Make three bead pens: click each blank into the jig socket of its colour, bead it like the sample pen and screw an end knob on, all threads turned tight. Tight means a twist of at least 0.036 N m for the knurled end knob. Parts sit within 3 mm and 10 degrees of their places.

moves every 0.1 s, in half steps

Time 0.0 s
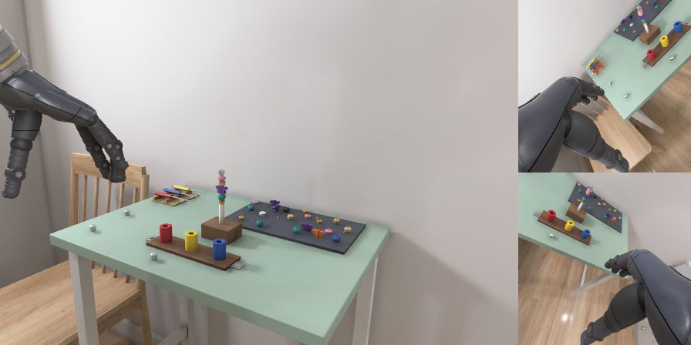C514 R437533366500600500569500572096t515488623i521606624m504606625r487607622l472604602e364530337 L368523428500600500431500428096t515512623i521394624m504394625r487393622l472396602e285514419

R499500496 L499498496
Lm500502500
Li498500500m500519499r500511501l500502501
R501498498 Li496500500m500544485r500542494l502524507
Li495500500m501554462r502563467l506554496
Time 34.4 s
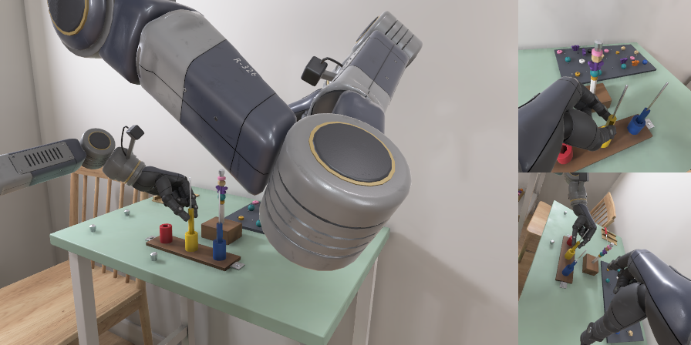C514 R514536406489599513437483576072t515488623i515606624m506544574r490540567l479539559e511520318 L463573442556571458441499419001t516465624i517444626m506455563r490458556l478458551e370553383

L496524501
L496520499
L498510499
hold
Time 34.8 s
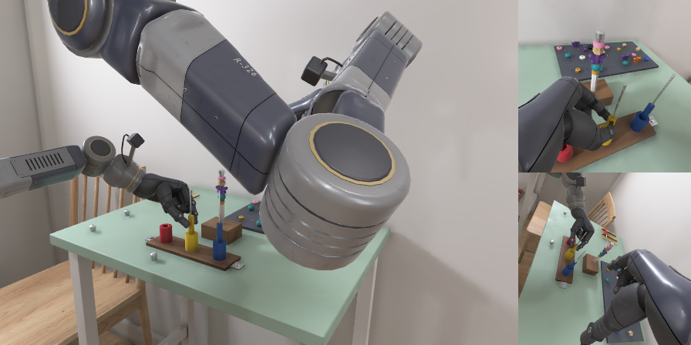C514 R514536406489599513437483576072t515488623i515606624m506544574r490540567l479539559e511520318 L463577442557571458442499419001t516465624i517444626m506455563r490458556l478458551e370553382

hold
Lt501491497i501509497
Lt500497499i500503499
Lt500501500i500499500
Lt500502500i500498500
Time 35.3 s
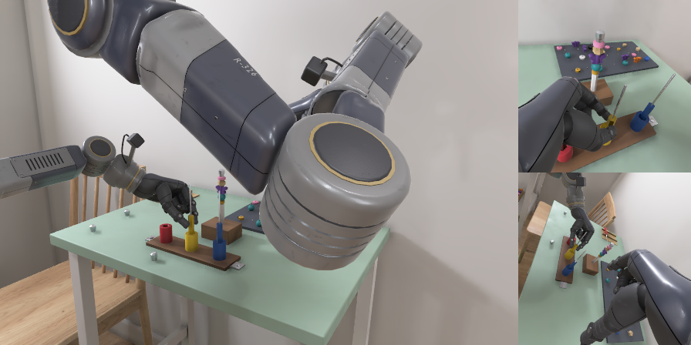C514 R514536406489599513437483576072t515488623i515606624m506544574r490540567l479539559e511520318 L463577442557571458442499419003t516467624i516442626m506455563r490458556l478458551e370553382

Lt500503500i500497500
L498498501t500503500i500496500
hold
Lt499500500i499497500m500502503r500500503l501502502
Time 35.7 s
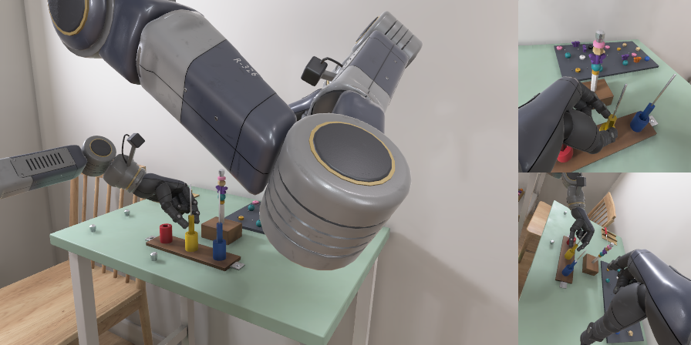C514 R514536406489599513437483576072t515488623i515606624m506544574r490540567l479539559e511520318 L463577442556571458442499419008t516470624i516438626m506455563r490458556l478458551e370553382

L498500499499506498500m500503505r500501504l500501503
L501500498499526498500m500500506r500502507l500502506
L504500499502546499500m500500504
L503498503502556499500r500501505l500500503
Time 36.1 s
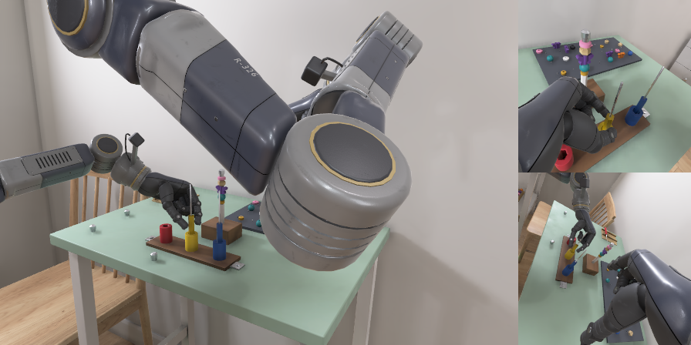C514 R514535406489599513437483576072t515488623i515606624m506544574r490540567l479539559e511520318 L463578441545571447424500435008t515469624i516437626m506457569r490460564l478461557e367556394

L502498506499550498500m500500502r500500502l501500502
L501498504499530498500m500500502r500500502
Lm500500502
Lm500500502l500500501
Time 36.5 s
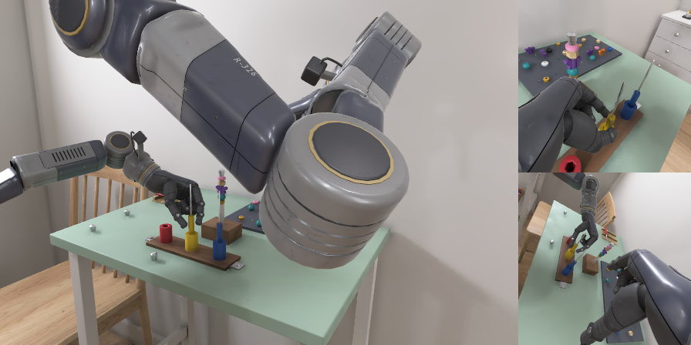C514 R514536407489599513437483576072t515488623i515606624m506544574r490540567l479539559e511520318 L464578442535571439413500450007t515469624i516437626m507457571r490460566l479461559e364558413

Lm500500502
Lt500495500i500507500m500499503
hold
Lt500495500i501507499
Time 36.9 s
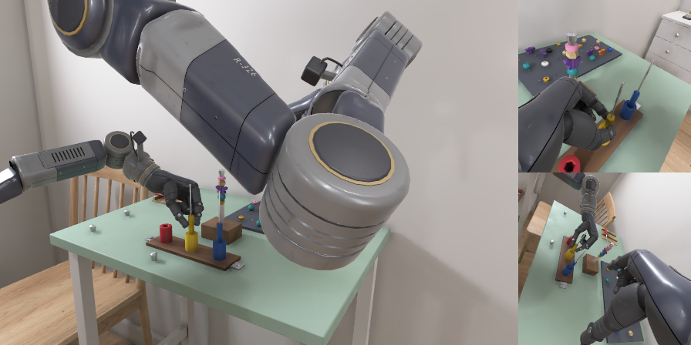C514 R514536406489599513437483576072t515488623i515606624m506544574r490540567l479539559e511520318 L464578442535571439413500450002t515466624i516442626m507456574r490460566l478461560e364558413

Lt500499500i501506499
Lt501487495i503515494m500500498r500500498l501500499
Lt503474488i505526487m500500497r500500497l501500497
L496500499t505466483i507533481m500500497r500500497
